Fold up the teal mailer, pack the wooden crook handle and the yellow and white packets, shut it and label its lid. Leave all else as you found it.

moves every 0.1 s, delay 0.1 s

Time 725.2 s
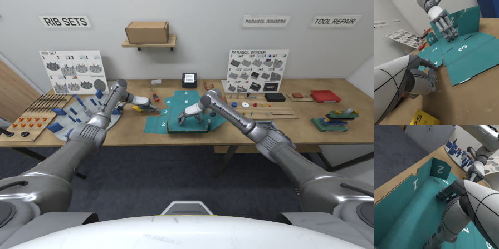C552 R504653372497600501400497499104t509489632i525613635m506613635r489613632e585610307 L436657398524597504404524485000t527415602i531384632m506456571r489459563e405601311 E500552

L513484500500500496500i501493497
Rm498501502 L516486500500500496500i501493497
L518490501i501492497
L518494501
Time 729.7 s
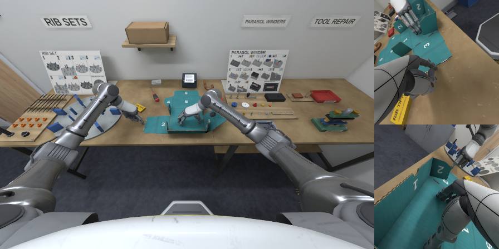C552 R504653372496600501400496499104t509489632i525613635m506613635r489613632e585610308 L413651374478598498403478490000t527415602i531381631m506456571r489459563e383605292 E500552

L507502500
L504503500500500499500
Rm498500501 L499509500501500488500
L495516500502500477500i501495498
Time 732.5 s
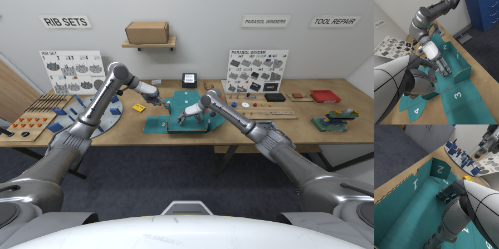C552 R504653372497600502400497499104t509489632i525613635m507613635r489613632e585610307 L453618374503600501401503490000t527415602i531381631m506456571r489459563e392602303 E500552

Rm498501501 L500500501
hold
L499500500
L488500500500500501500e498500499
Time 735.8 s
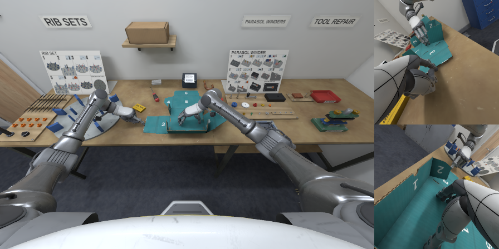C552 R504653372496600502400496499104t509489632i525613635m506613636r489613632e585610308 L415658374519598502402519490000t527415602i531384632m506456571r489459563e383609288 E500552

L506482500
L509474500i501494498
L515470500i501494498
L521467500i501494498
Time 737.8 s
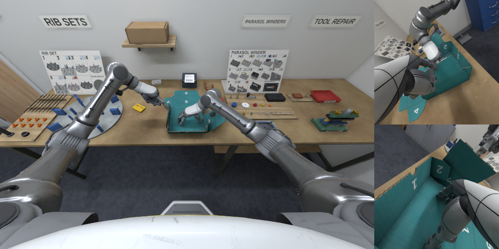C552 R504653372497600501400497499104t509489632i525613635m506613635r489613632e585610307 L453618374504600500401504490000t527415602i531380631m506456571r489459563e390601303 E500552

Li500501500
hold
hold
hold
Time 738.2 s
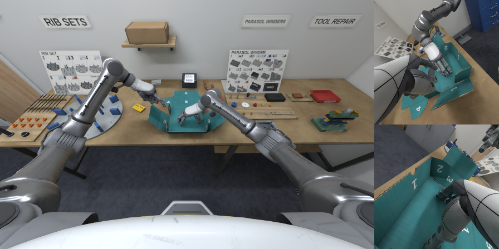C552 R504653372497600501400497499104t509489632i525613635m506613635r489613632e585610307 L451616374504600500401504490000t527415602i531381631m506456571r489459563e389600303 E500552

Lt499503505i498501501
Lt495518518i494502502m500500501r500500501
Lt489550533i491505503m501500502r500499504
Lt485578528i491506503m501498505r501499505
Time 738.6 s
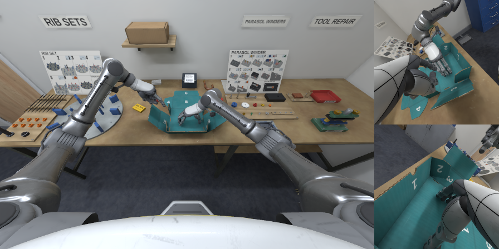C552 R504653372497600501400497499104t509489632i525613635m506613635r489613632e585610307 L451616374504600500401504490000t524425614i527382632m506457571r489459564e389600303 E500552

Rm499500502 Lt488567514i492505502m501496508r501499505
Lt493545499i494503501m500497507r500498504
Lt497523495r500498503
hold
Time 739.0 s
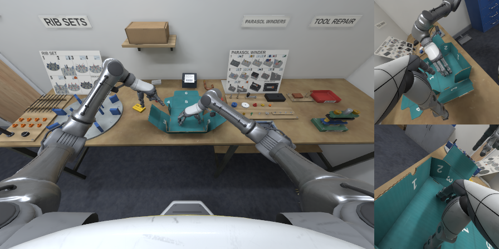C552 R504653372496600501400496499104t509489632i525613635m506613636r489613632e585610307 L451616374504600500401504490065t510502635i517388634m507453579r490458570e389600303 E500552

Lt500503499i500502501
L502502503501501500500
Rm499500501 L505504508t500497501i500501500
L506505511501501501500t501497500i500501500
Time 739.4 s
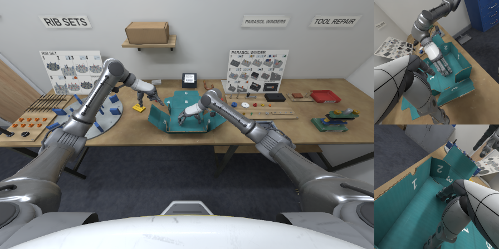C552 R504653372496600501400496499104t509489632i525613635m506613636r489613632e585610307 L452617375504600501401504491069t509508633i516391635m506453580r490457571e390600303 E500552

L506506511502501501500t500496501i500501500
L507506510t500501500i500496499
L507506510502501500500t501498500i500498499
L507506511t501497500i500499499
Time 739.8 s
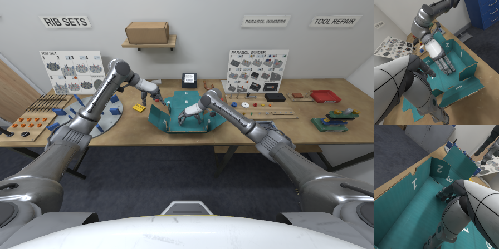C552 R504653372497600501400497499104t509489632i525613635m506613635r489613632e585610307 L454619379503600503400503492066t509506634i516393636m506453580r490457571e393599306 E500552

L507506511502500501500i500503500
Rm500500501 L507506510502501501500t501497500i500504500
L507506510t501497500i500504500
L506506511502501500500t501497500i500504500
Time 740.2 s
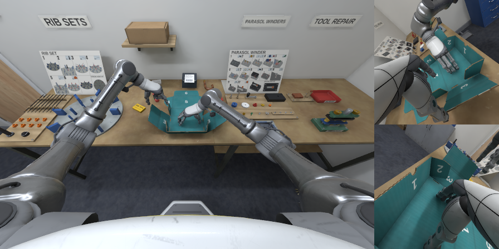C552 R504653372497600501400497499104t509489632i525613635m507613635r489613632e585610307 L457622384502600505400502493059t510501634i517397636m506453580r490457571e397599308 E500552

L507506511t501497500i500504500
Rm499500501 L507506510502501501500t501497500i500504500
L507505510t501496500i500504500
L506505510502501500500t500501500i500504500
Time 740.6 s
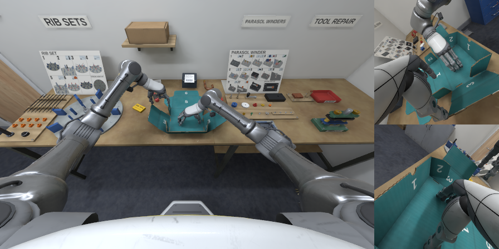C552 R504653372497600501400497499104t509489632i525613635m507613635r489613632e585610307 L460624389501600507400502495054t511498634i517402636m506453580r490457571e400598311 E500552

L506506511502501500500i500504500
L507506511i500504500
L507506510502500501500i500504500
L507506510502501501500i500504500
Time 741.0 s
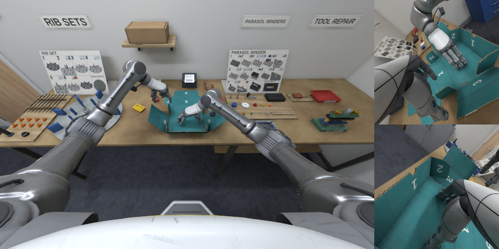C552 R504653372497600501400497499104t509489632i525613635m507613635r489613632e585610307 L463627393501600509400502496052t510499634i517407636m506453580r490457571e404597314 E500552

L507506510t500501500i500504500
L506506511502501500500i500504500
L506506511502501501500i500504500
Rm499499501 L506506510502501501500t500501500i500505500
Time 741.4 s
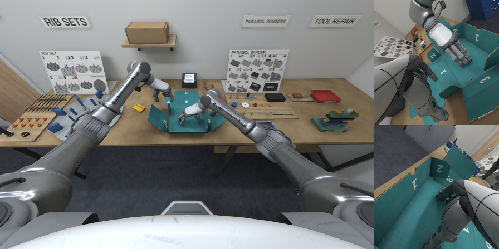C552 R504653372497600501400497499104t509489632i525613635m507613635r489613632e585610307 L466629398501599512400501498050t510500634i517413636m506453580r490457571e408596316 E500552

L506507509i500505500
L505509508501500500500i500505500
L504512506501500500500i500505500
Rm499499502 L503513503t500501500i499506500
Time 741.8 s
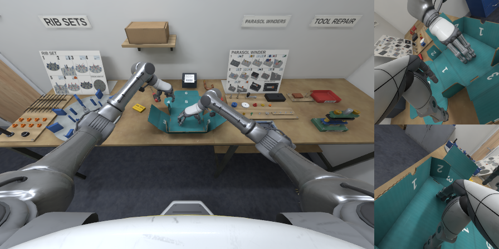C552 R504653371497600501400497499104t509489632i525613635m506613635r489613632e585610307 L468633402500599513400500499048t510501634i517419636m506453580r490457571e413595318 E500552

L501514501i499506500
L500515500i500506500
L500515500t500496500i500505499
L500514500t500501500i500502500
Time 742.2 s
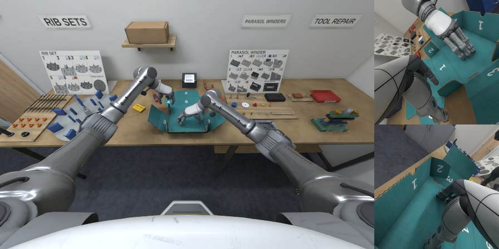C552 R504653371497600501400497499104t509489632i525613635m506613635r489613632e585610307 L469639402500599513400500498046t510501634i516425636m506453580r490457571e414597318 E500552

L500513500t501498500i500504500
L500509500t501496500
Lt502491500
Lt502490500
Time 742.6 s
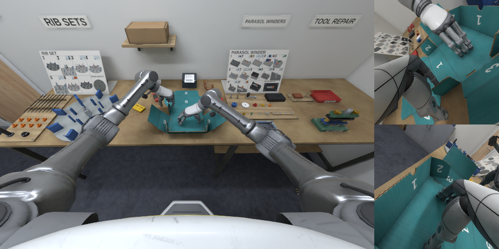C552 R504653371497600501400497499104t509489632i525613635m506613635r489613632e585610307 L469644402500599514400500498039t511497634i517429636m506453580r490457571e416599317 E500552

L499500500t501496500i500503500
Lt501496500i500506500
Lt501495500i500506500
Lt501494500i500506500
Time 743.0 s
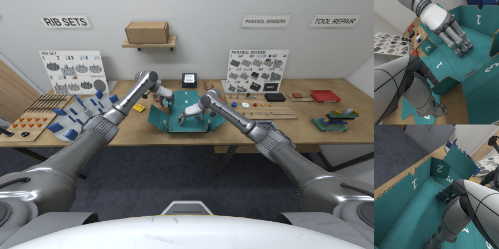C552 R504653372497600501400497499104t509489632i525613635m506613635r489613632e585610307 L468644402500599514400500498030t512489634i517434636m506453580r490457571e415599317 E500552

Lt501493500i501506500
Lt501493500i501506500
Rm499498502 Lt501493500i501507499
Lt501494500
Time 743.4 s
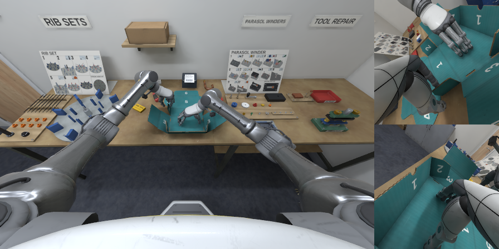C552 R504653372497600501400497499104t509489632i525613635m506613635r489613632e585610307 L468644402500599514400500498018t513481634i518441636m506453580r490457571e415599317 E500552

Lt501494500
Lt501494500
Lt501494500i500501500
Lt501494500
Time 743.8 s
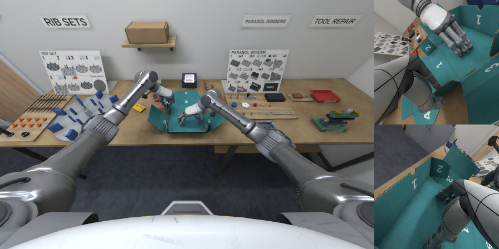C552 R504653372497600501400497499104t509489632i525613635m506613635r489613632e585610307 L468644402500599514400500498008t515473634i518444635m506453580r490457571e415599317 E500552

Lt501494500
Lt501494500
Lt501495500
Lt501495500
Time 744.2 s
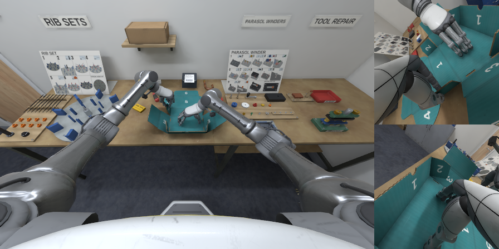C552 R504653372497600501400497499104t509489632i525613635m506613635r489613632e585610307 L468644402500599514400500498001t516466634i518445635m506453580r490457571e415599317 E500552

Lt501495500
Lt501495500
Lt500493498i501508497m500500499
Lt501484494i503518492m500500497r500500497
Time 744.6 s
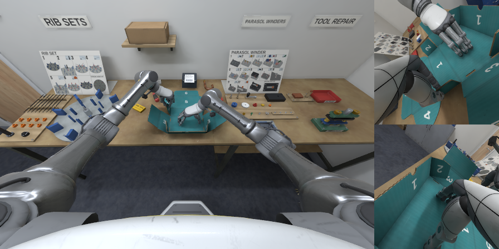C552 R504653372497600501400497499104t509489632i525613635m506613635r489613632e585610307 L468644402500599514400500498000t516462634i518444636m506453580r490457571e415599317 E500552

Lt502477490i505525487m500500496
Rm499498501 Lt502478491i504524488r500500497
L500501500t502477491i503525488m500500497r500500497
Lt502477491m500500497r500500497
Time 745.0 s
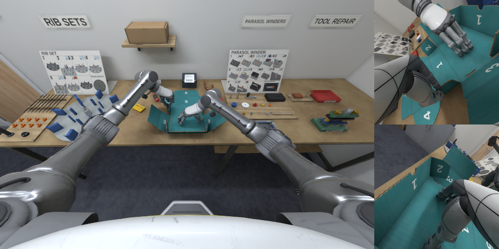C552 R504653371497600501400497499104t509489632i525613635m506613635r489613632e585610307 L469644402500599514400500498000t517461634i519447635m506453576r490457568e415599317 E500552

Lt502477491m500500497r500500497
Lt502476490i504523488m500500497r500500497
Lt502476490m501500497r500499497
L499500499t502476490m501500497
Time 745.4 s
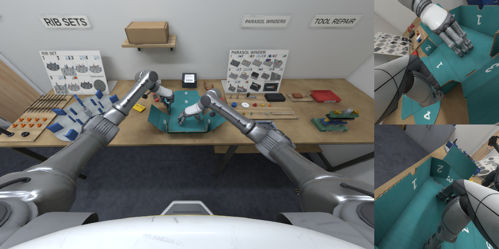C552 R504653372497600501400497499104t509489632i525613635m506613635r489613632e585610307 L469644402500599514400500498000t517461634i519447635m507453572r490456564e416599317 E500552

Rm500498502 L499497497501500500500t502476490m500500497r499499498
L500495494t502477490i504524488m500499498r499499498
L500493491501500501500t502477491
L500492489502501501500t502477491m500499499r500498499
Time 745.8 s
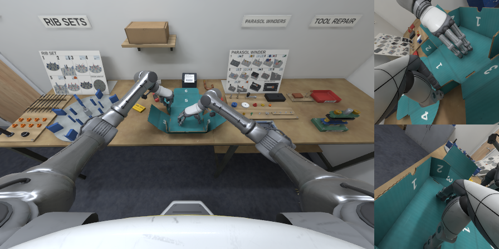C552 R503653371497600501400497499104t509489632i525613635m507613635r489613632e585610307 L469642401500599515400500498000t517460634i519447635m507452568r489455561e414600316 E500552

L502492486505501500500t502477491
L503492483508500500500t502477491
Rm498497501 L503494479515500500500t502478491
L502496477521500500500t502478491
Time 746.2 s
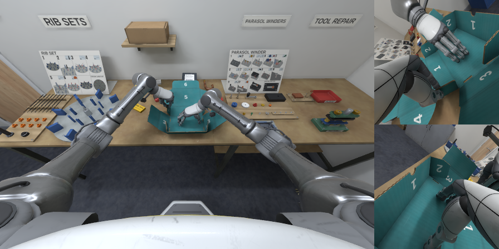C552 R503653371497600501400497499104t509489632i525613635m508613635r489613632e585610307 L469639395500597526400500499000t517460634i518446635m507452568r489453560e409604310 E500552

L502499476523500500500t502478491
Rm497497502 L503502476523500500500t502478491e489532458
L502504477522500501500t502478491e494531458
L502505479518500501500t502478491e497527462
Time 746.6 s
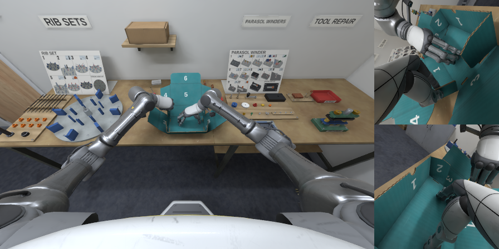C552 R504653371497600501400497498104t509489632i525613635m507613635r489613632e585610307 L470639387499582557400500498000t517460634i518447635m507452568r489453560e401618293 E500552

L503506481511501500500t502478491
Rm497497502 L503507484505501500500t502478491
L501507487t502478491
L501507488501500500500t502478491
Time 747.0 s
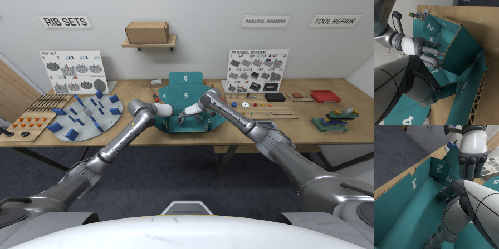C552 R504653371497600501400497498104t509489632i525613635m507613635r489613632e585610308 L471640381499573569400500499000t517460634i518447635m507452568r489453560e399626281 E500552

L501507490t502478491
L501506492t502478491
Rm497497502 Lt502478491
L501502498t502478491
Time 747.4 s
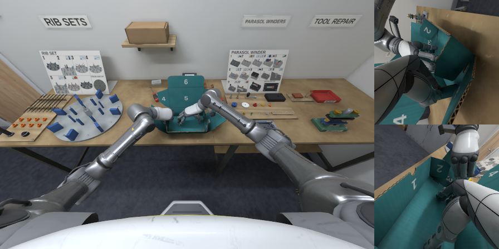C552 R503653372497600501400497498104t509489632i525613635m507613635r489613632e585610308 L471643378499572570400500499000t517460634i518447635m507452568r489453560e399628277 E500552

Lt502478491
Lt502478491
R501509499m496497502 Lt502479491
R501498499499500498500 Lt501479492i504523489
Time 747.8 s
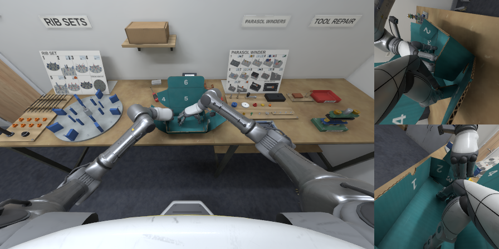C552 R503653372497600501400497498104t509489632i525613635m507613635r489613632e585610308 L471643378499572570400500499000t517460634i518447635m507452568r489453560e399628276 E500552

R502482499 Lt501480492
R504462499t500501501 Lt501480492i504522489
R507447497t500497500m502501499 Lt501480492
R510443496m502502498 Lt501480492
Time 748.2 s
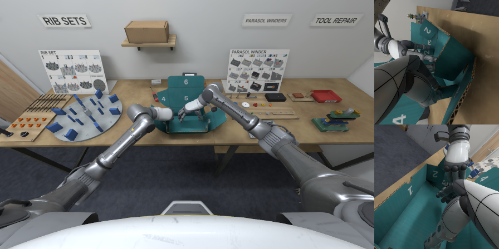C552 R505642370498600501400498498103t509493633i525613635m503610637r488613632e587606308 L471642377499572570400500499000t517461634i519447635m507452568r489453560e399628275 E500552

R516444496499501501500t500499500i500498500m503501498r500498500 Lt501480492i504521490
R531454496499502505500e524488496 Lt501480492
R545467495500504508500t500503501i500498501m501499500 Lt501480492
R556485494500506511500t500502500m500498500r500499500 Lt501480493
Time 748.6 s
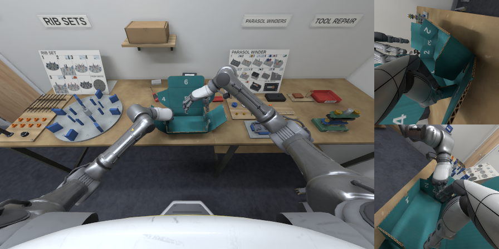C552 R515621369494600501400494500104t509491633i525611635m507611635r489611632e596599310 L471643377499572570400500499000t517460634i518447635m507452568r489453560e399628275 E500552

R562497494500507513500t500503500i500496500m500497500 Lt501480493
R563502494501507513500t500502500i500498500m500499500r500496500 Lt501480493
R562502494501508513500t500508502i500496501m500497501r500495500 Lt501480492
R562502494500508513500t500502500i500499500m500497500r500500499 Lt501480492
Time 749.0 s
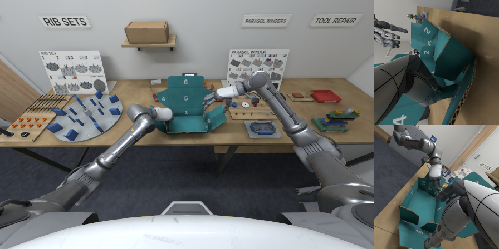C552 R540619367475597505404475510098t509495634i525608635m507609635r489609632e613603294 L471643377499572570400500499000t517461634i518447635m507452568r489453560e398628275 E500552

R560507494501507513500t500502500i500496500m500495500r500499500 Lt501480492
R554520494502507515500t500500499r500497500 Lt501480492
R543533495502508515500t500503500i500499500m500499500 L500502498t501480493
R529541497502507514500t500498500i500501500r500500499 L500503496500499500500t501480493
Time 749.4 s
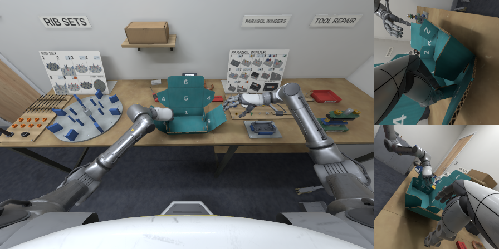C552 R564624365455589511414454520090t510498634i525604636m506604635r489606631e624607276 L471643377499572570400500499000t517460634i518447635m507452568r489453560e398628275 E500552

R515539497502505509500t500501500i499500500m500499500r500499500 L499504495500498500500t501480492
R500528498500502499500t500509501i499495501m500496500 L499505495t501480492
R489514498498500491500t500519501i499489501m500494500 L499505496t501480492
R485505499498500492500t500497499i501502499m500501500 L499504497t501480492
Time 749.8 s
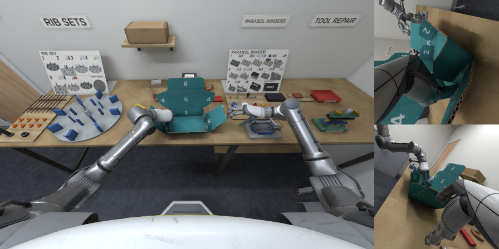C552 R568639364449585515418447524082t511504635i524601636m506602635r489604631e621616268 L470644376498571570400500497000t517460634i518447635m507452568r489453560e399629274 E500552

R483500499500500498500t499492499i501504499m500503500 L500504498t501481492
R479496499502500505500t498489499i501506499 Lt500481492
R478495498502501509500 Lt501481493
R479496498502503507500 Lt501480493
